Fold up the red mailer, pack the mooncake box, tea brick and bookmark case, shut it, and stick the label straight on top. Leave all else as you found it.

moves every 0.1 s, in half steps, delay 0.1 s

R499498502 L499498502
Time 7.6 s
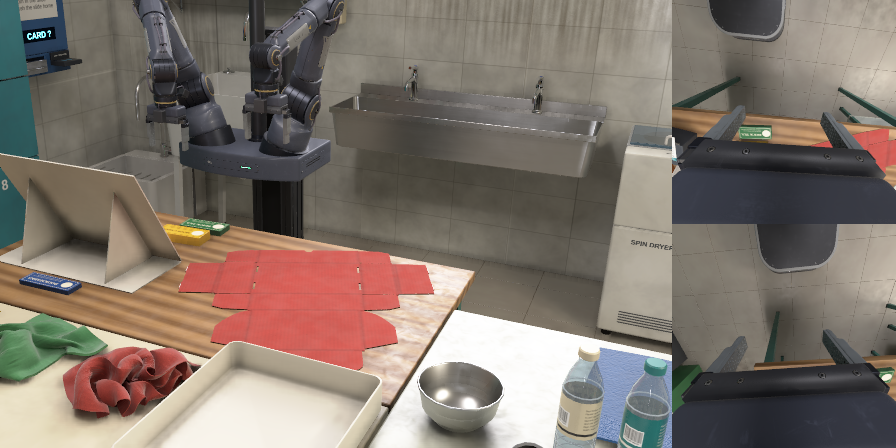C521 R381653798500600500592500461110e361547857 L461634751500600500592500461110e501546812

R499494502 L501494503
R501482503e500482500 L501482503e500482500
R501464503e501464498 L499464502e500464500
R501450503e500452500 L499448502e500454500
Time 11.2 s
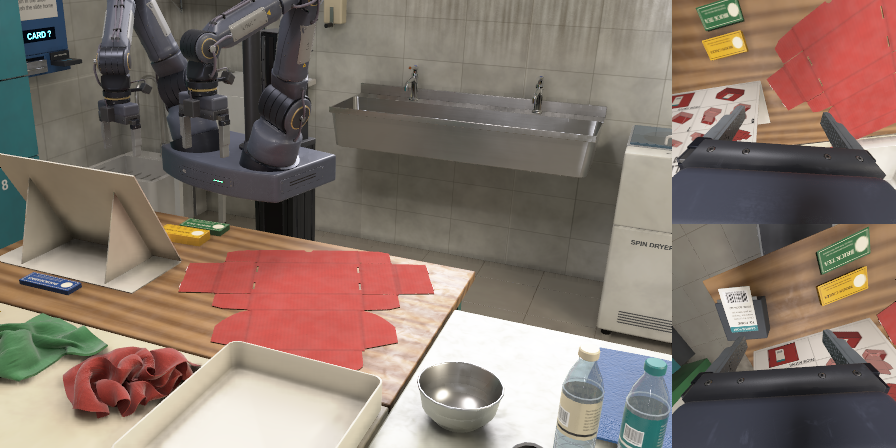C521 R369633713500600500579500439110e364527776 L434614648500600500579500439110e488526697

B511506495
hold
hold
hold
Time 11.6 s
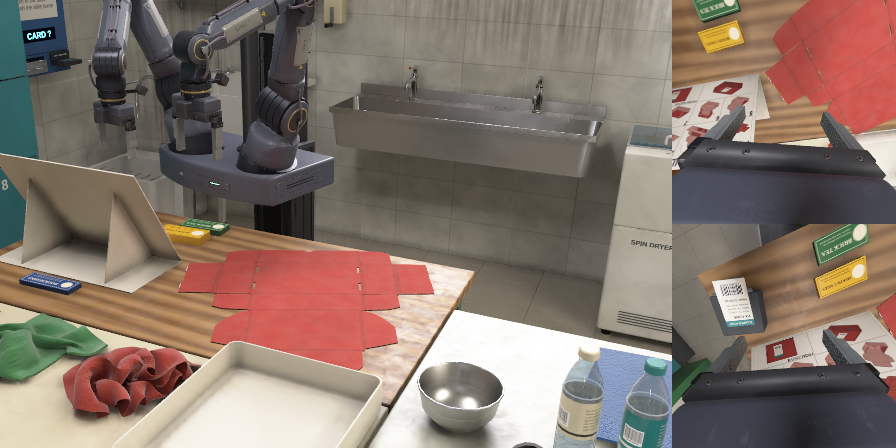C521 R367633711500600500578500438110e364527773 L433614645500600500578500438110e487526694

hold
hold
hold
hold
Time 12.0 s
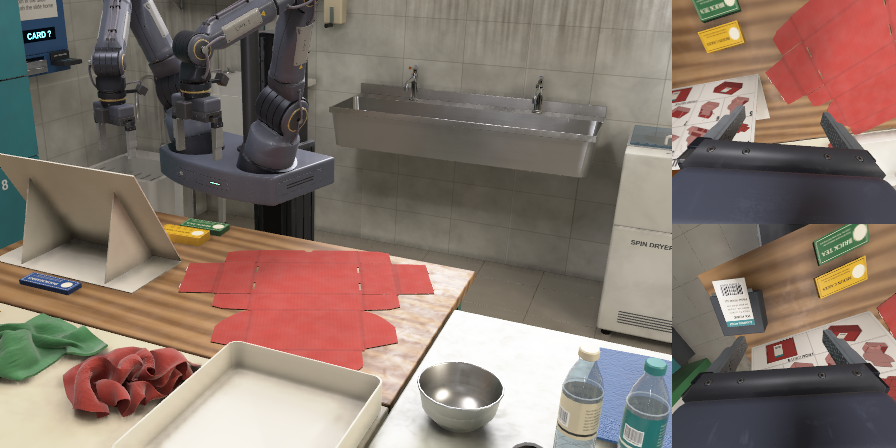C521 R367633711500600500578500438110e364527773 L432614645500600500578500438110e487527694

L494518487513480501495
L487538472523458500489
L483550461530448501500
L483548461529448503492
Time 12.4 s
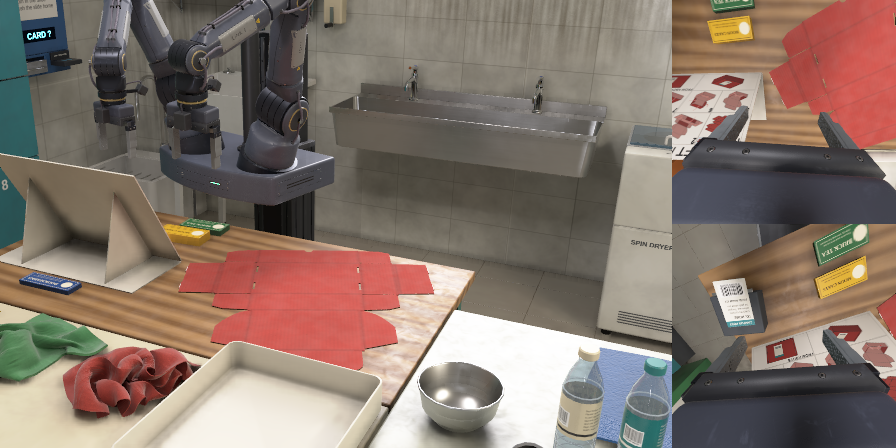C521 R367634711500600500578500438110e364527773 L430621640498599514591507459099e480530684

L482546463529446503500
L482546463529446503494
L480546462530448501500
L481544460529450503495
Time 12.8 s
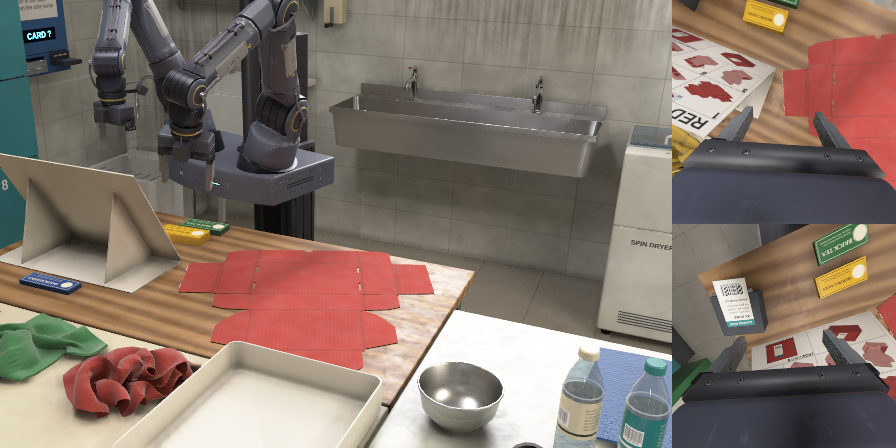C521 R367633711500600500578500438110e364527773 L426631632488594532599513498088e472539670

L479544460529448503500
L478544462529448503494
L477546461529448503500
L475546460529448503495
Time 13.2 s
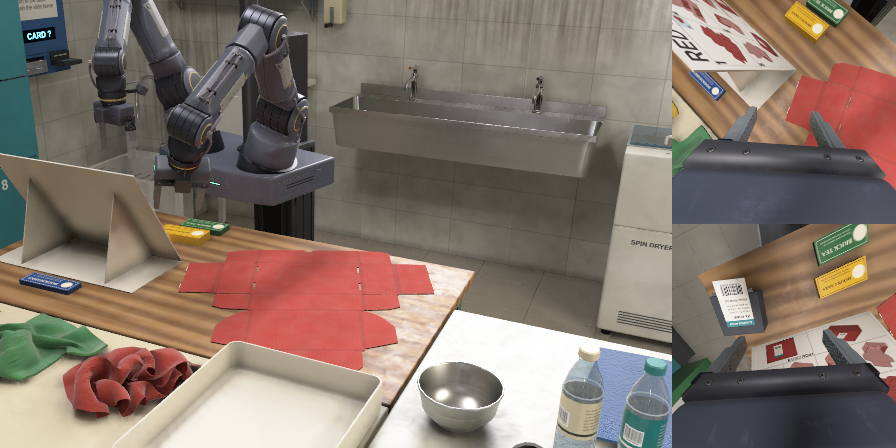C521 R367633711500600500578500438110e364527773 L422641623472585545592511538077e468551658

L468546462528448505500
L458552464529448509495
L445556470527450513500
L433560474526452516496
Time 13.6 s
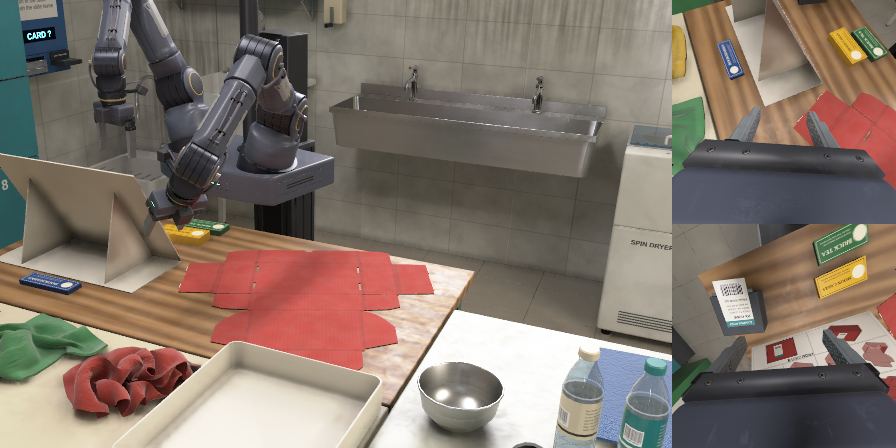C521 R367633711500600500578500438110e364527773 L413652615450573547571503570067e466566648

L417560481522454521500
L410560489518458524500
L407558496515464523500
L409554501511470521500
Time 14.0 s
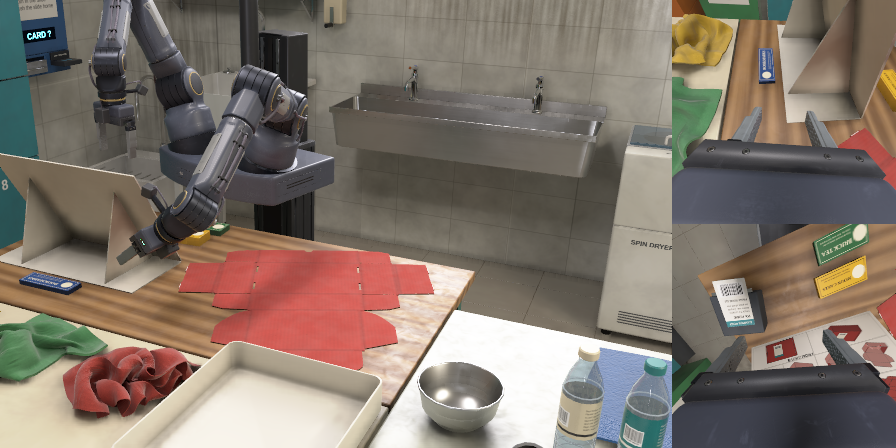C521 R367633711500600500578500438110e364527773 L395665611427557539547500588063e465581643

L414544512507480516500
L423536522502490507497
L424530531499496502500
L432526532
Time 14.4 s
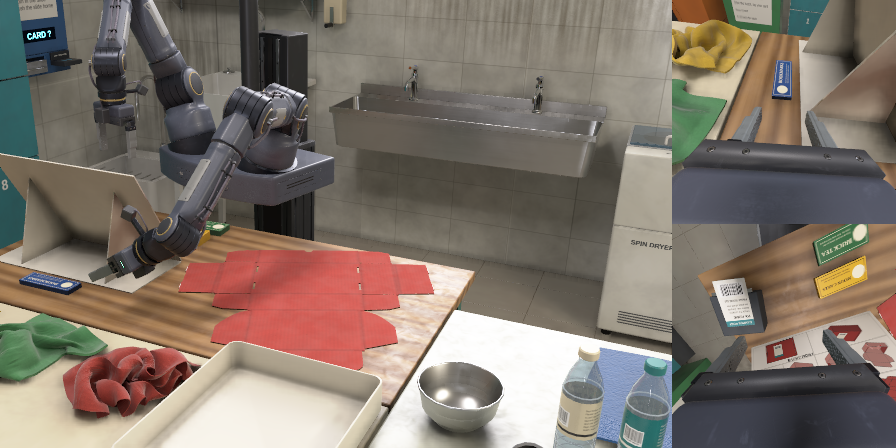C521 R367633711500600500578500438110e364527773 L379673615420550534539499592062e459590641

L458516520
L486504508
hold
hold
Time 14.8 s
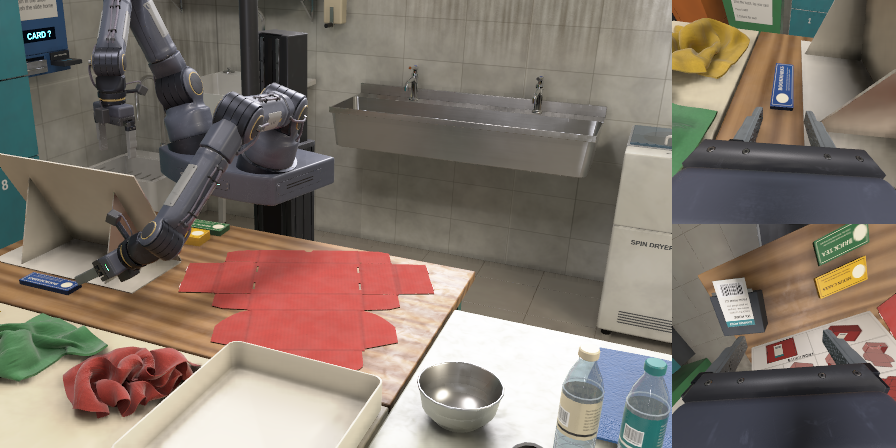C521 R367633711500600500578500438110e364527773 L373676617420550533538500592060e456592642

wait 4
L501498503
L501496503
hold
hold
L500498504
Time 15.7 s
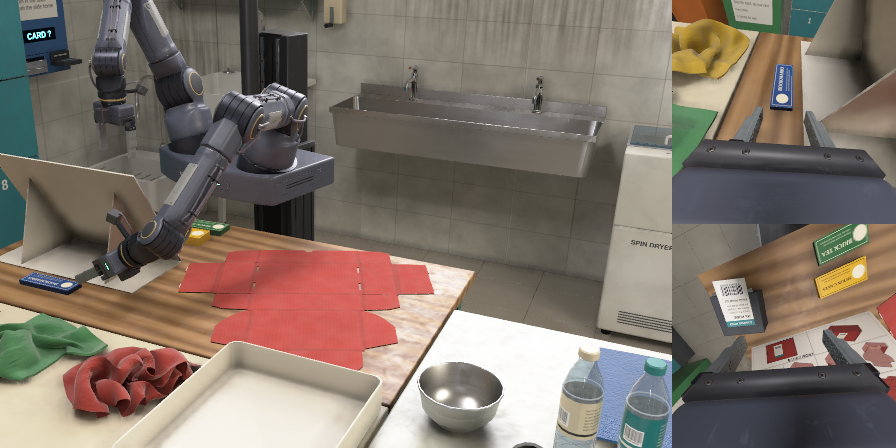C521 R367633711500600500578500438110e364527773 L373675617420550533538500592060e456592642

hold
L499500504
L484510507
L467522513
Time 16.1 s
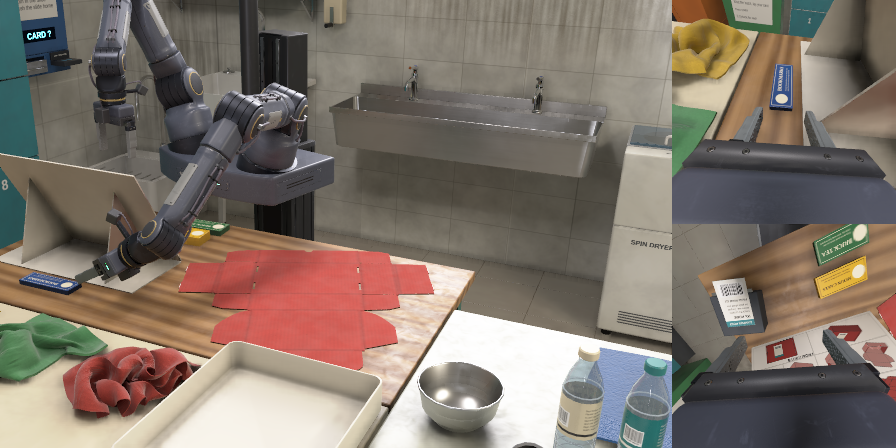C521 R367633711500600500578500438110e364527773 L373676617420550533538500592060e456591642

L457528518
L457526516
L462522515
L468520516
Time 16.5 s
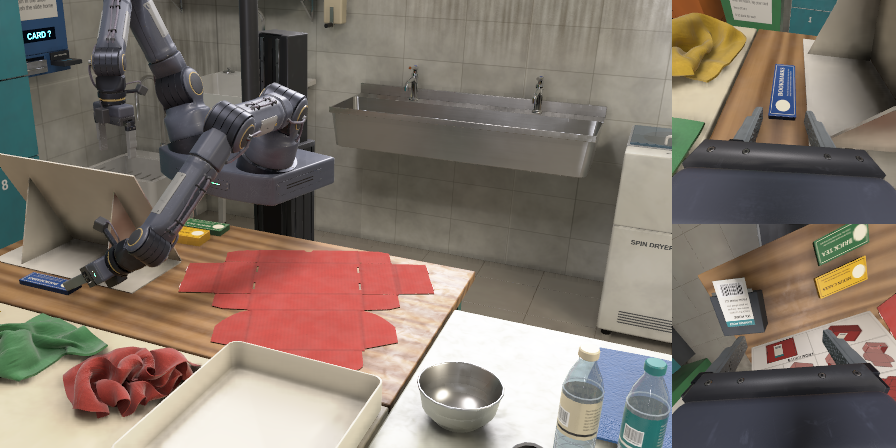C521 R367633711500600500578500438110e364527773 L364682620420550533538500592060e449598643

L471516514
L476512512
L486508508
hold
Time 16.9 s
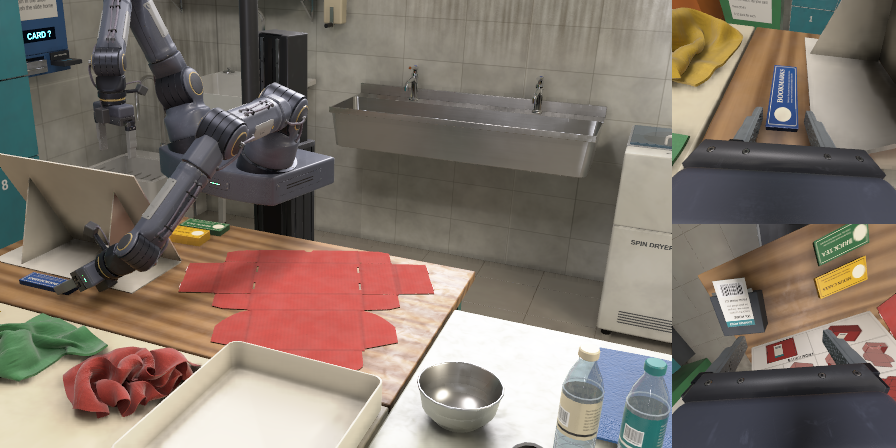C521 R367633711500600500578500438110e364527773 L358685623420550533538500592060e446602644

hold
L501498503500500500487
hold
hold
hold
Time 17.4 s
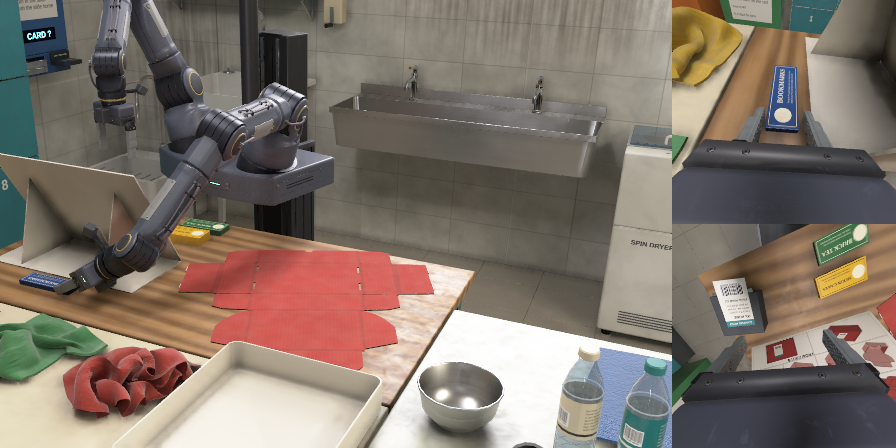C521 R367633711500600500578500438110e364527773 L358685623420550533538500592047e446602644

L502498501500500500486
hold
L504496500
L520490493
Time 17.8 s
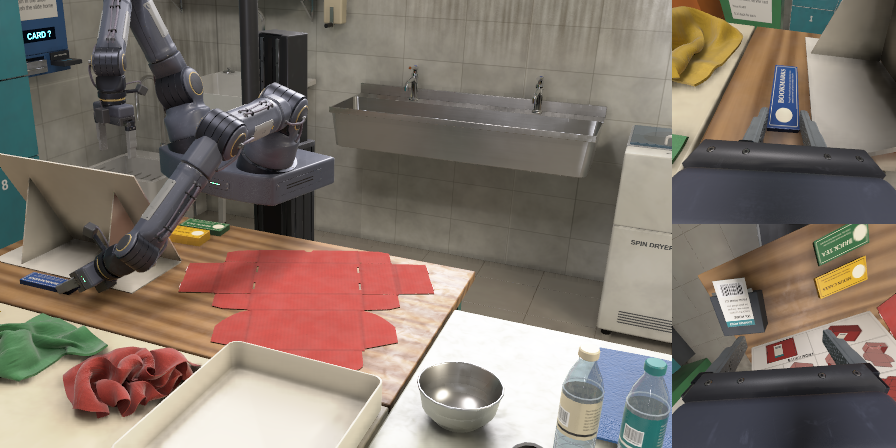C521 R367633711500600500578500438110e364527773 L359685622420550533538500592044e446602644

L540484485
L550480481
L548480482
L530486490
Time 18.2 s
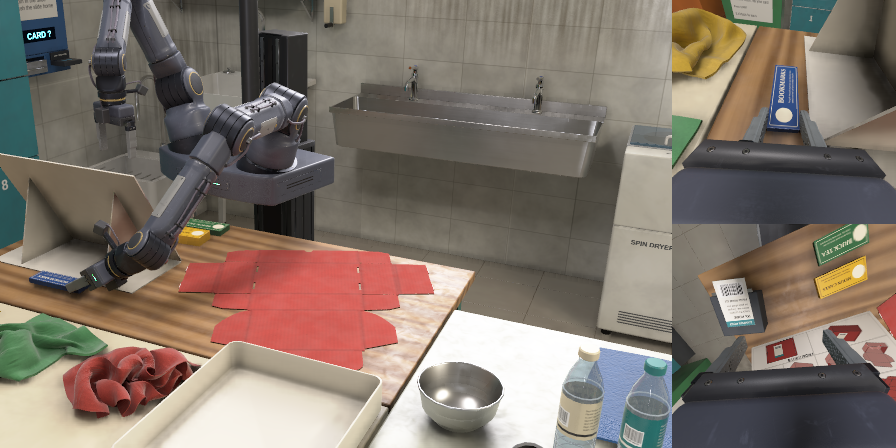C521 R367633711500600500578500438110e364527773 L368682619420550533538500592044e452598642

hold
hold
hold
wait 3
L542494486
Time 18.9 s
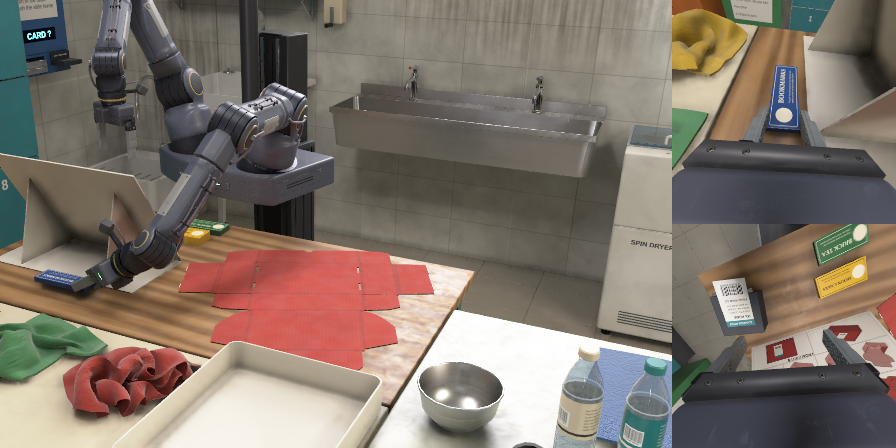C521 R367633711500600500578500438110e364527773 L369681618420550533538500592044e453597642

L582490470
L606486459
L600488464500502500500
L600490464
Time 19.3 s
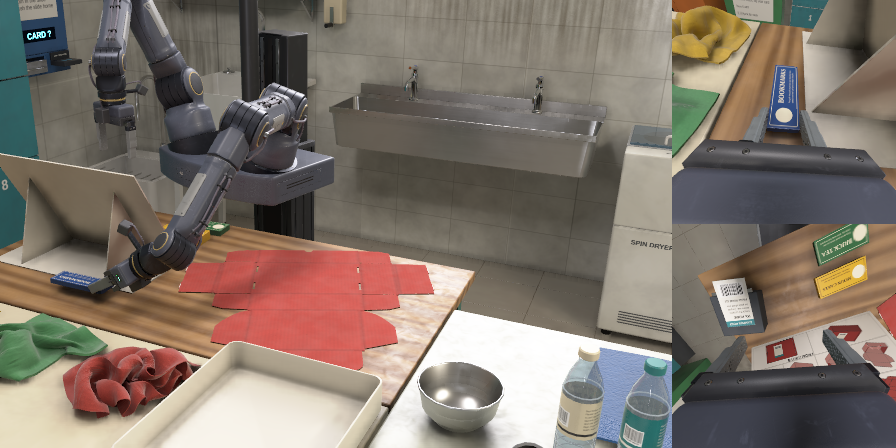C521 R368633711500600500578500438110e364527773 L385680612420550533538500592044e463595640

L599488465
L602490475
L607490484
L607490496499498502500
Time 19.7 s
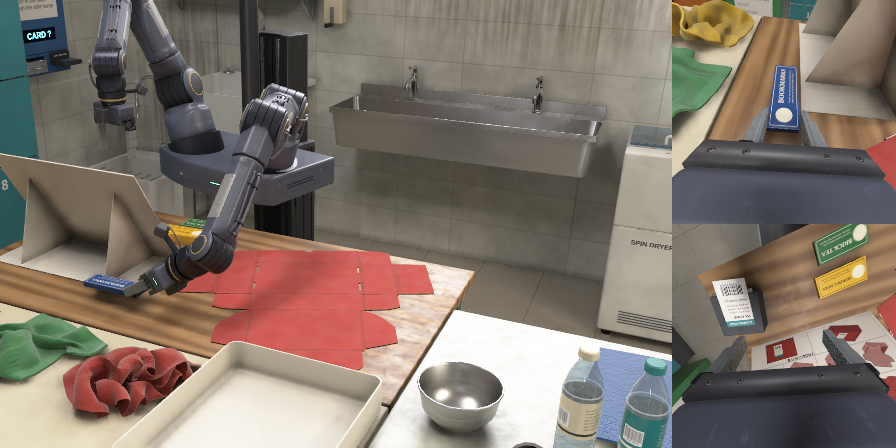C521 R367633711500600500578500438110e364527773 L406678605420550534539500592044e475594639

L604492508500496500500
L599494526500496500500
L595494543500496500500
L585496563
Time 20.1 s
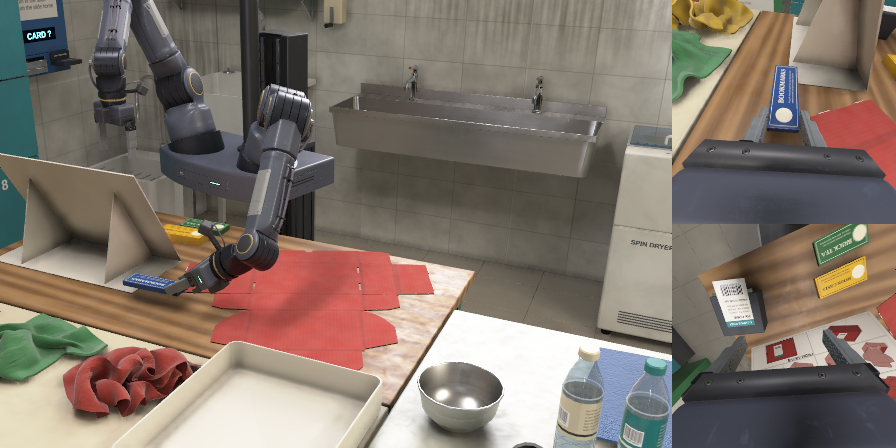C521 R368633711500600500578500438110e364527773 L428677608419550531536500593044e488587642

L571496577
L559496587502502501500
L551498597502504501500
L545498601
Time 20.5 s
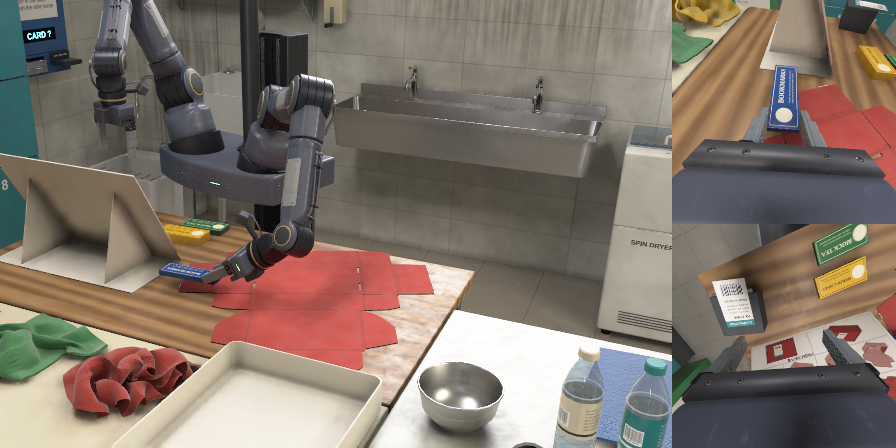C521 R368633711500600500578500438110e364527773 L442676624419550531535500593044e498579646

L541498604500504500500
L535498604500504500500
L522500605500504500500
L497502602500504500500
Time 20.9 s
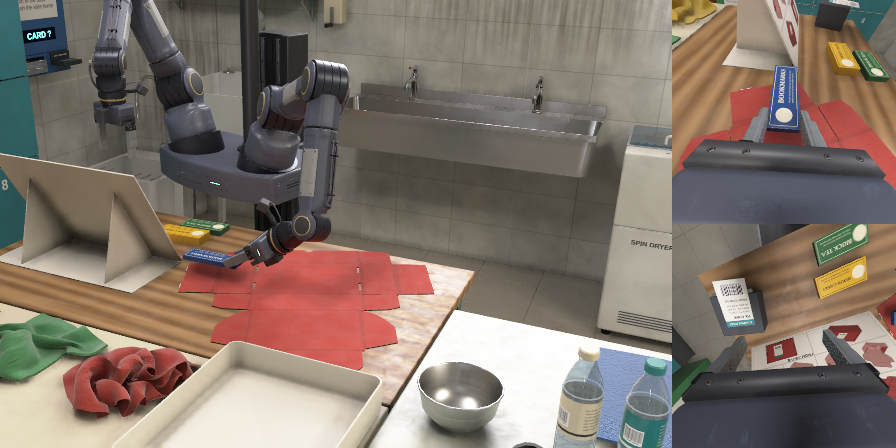C521 R368633711500600500578500438110e364527773 L450676645420550532537500593044e505572651

L469504597
L440506584
L421506566
L408508555
